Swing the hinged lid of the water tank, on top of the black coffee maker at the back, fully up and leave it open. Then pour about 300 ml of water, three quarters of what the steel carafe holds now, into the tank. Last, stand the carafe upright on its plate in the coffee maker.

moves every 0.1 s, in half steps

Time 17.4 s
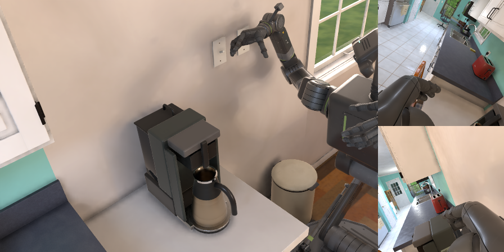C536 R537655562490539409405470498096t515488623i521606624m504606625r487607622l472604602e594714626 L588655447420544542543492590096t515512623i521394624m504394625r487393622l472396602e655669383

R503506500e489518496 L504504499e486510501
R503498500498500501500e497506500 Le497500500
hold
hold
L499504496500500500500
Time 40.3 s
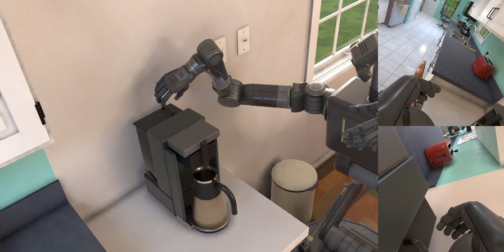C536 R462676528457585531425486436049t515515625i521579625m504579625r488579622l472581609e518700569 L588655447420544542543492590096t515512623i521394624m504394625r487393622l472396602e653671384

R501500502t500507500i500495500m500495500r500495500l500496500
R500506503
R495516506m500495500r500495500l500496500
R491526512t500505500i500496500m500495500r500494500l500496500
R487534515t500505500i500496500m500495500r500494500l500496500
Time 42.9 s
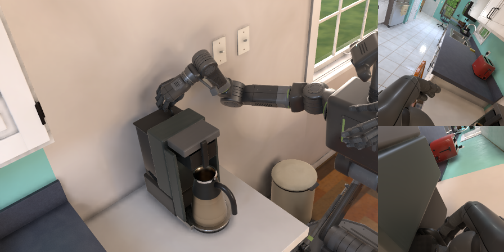C536 R457688533458585532425487436000t515541624i520551624m504556625r487551621l472553609e521706577 L588655447420544542543492590096t515512623i521394624m504394625r487393622l472396602e653671384

R502484496
R501480494m501488494r500498500l500499500
R501476494i499487494
R501482494t504528486r501497499
R501482494
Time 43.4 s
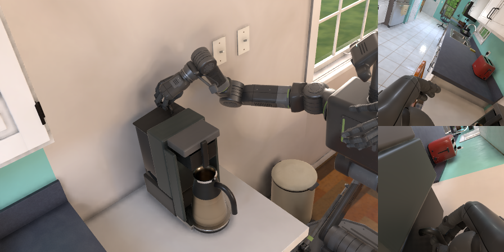C536 R456685532458585532425487435000t515543623i524549623m503557625r487551622l472552609e520705575 L588655447420543542543492590096t515512623i521394624m504394625r487393622l472396602e653671384

R501482494m501487493r501496499
R501482494m501487494l500499500
R504486495t504529485
hold
R505494496
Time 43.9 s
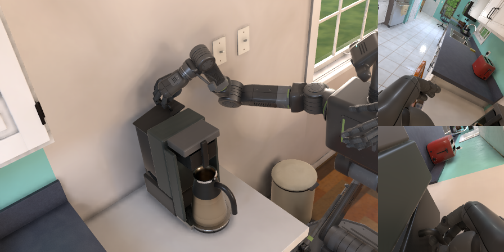C536 R455682532458585532425487435000t515542623i525548623m503556626r487551622l472551609e519703572 L588655447420544542543492590096t515512623i521394624m504394625r487393622l472396602e653671384

Ri494488494m502486493r501496498
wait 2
R502488496
R498478491i494487493r501496498
R491464485
R484454479
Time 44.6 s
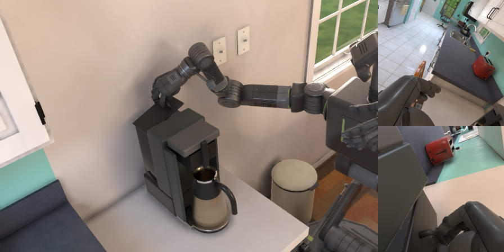C536 R454680531458585532425487435000t515542623i523548623m503556625r487551622l472551609e518701569 L588655447420544542543492590096t515512623i521394624m504394625r487393622l472396602e653671384

R477450477500500497500
R475452474502500496500t507528486i498486493r501493498
R477460477504502495500
R483468481504502495500
R493480488
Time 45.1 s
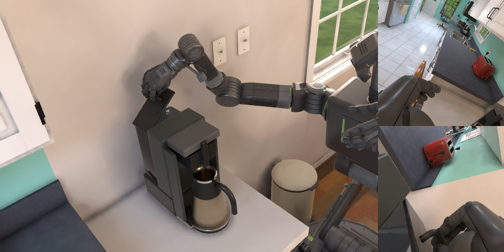C536 R448670525461586534424492435000t513543623i522549623m503555625r486551623l472551609e516690557 L588655447420544542543492590096t515512623i521394624m504394625r487393622l472396602e653671384

Rr503492496
hold
hold
hold
R507494499500500500500t504514495i499492497m501493497r501495498
Rt499500500i500499500m500499500r500499500
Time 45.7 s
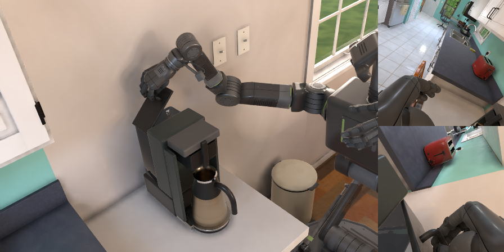C536 R447669525462586534425492435000t514542623i522550624m503555626r487552623l472551609e516689556 L588655447420544542543492590096t515512623i521394624m504394625r487393622l472396602e653670384

R506494498t500499500i500501500m500501500r500501500l500501500
Rt500499499i500501499m500502499r500502500l500502500
Rt500499499i500502499m500502499r500502499l500503500
Rt500498499i500503499m500502499r500503499l500504500
Rt501491500i501511501m500508499r500510499l500509500
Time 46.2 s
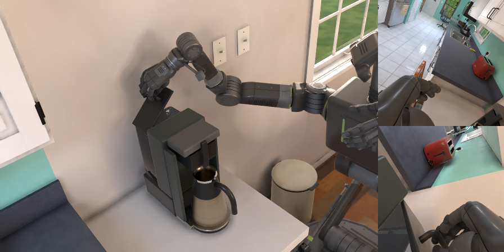C536 R447669524462586534424492435002t514539623i522553623m502559625r487556622l472555609e516689556 L588655447420543542543492590096t515512623i521394624m504394625r487393622l472396602e653670384

Rt501484501i499515502m500513499r501514499l500516500
Ri499513502m501510500r501510499
Rt501492501i499508501m501504500r501507500l501510500
hold
Rm501499500
hold
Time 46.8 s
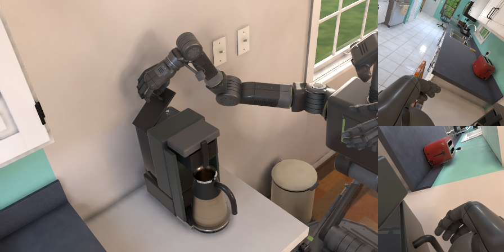C536 R447669524462586534424492435029t515525624i522568625m504569625r488569622l473571610e516689556 L588655447420544542543492590096t515512623i521394624m504394625r487393622l472396602e653670384

hold
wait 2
R506490498
R509480493
R513472487
R515470486
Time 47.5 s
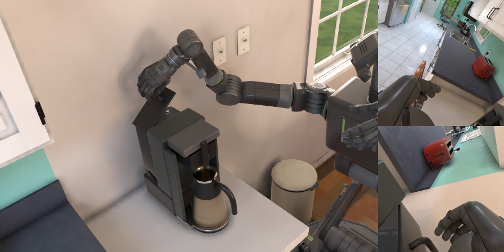C536 R449665523462586534424492435029t515525624i522568625m504569625r488569622l473571610e516687554 L588655447420543542543492590096t515512623i521394624m504394625r487393622l472396602e653670384

R513476487
R508484494
R504494499
hold
hold
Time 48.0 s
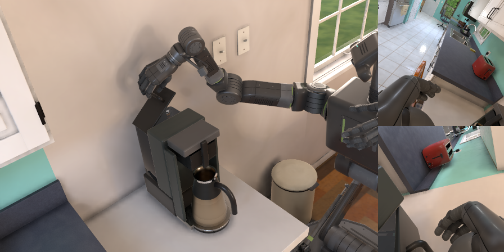C536 R450663522462586534424492435029t515525624i522568625m504569625r488569622l473571610e516685552 L588655447420544542543492590096t515512623i521394624m504394625r487393622l472396602e653670384

R506492501494500505500
R508486504488500507500
R511480507479500512500
R512476509471500515500
R515474509465498517500
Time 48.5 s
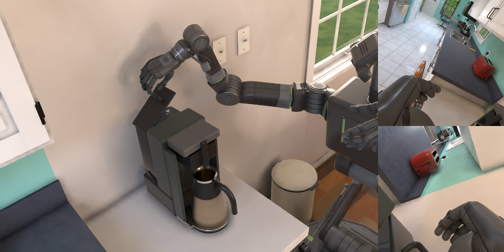C536 R451660523454587520426475438029t515525624i522568625m504569625r488569622l473571610e516688556 L588655447420543542543492590096t515512623i521394624m504394625r487393622l472396602e653670384

R516474511463498518500
R516478508463498518500
R516484508464498515500
R519486508464498515500
R520488510464498515500
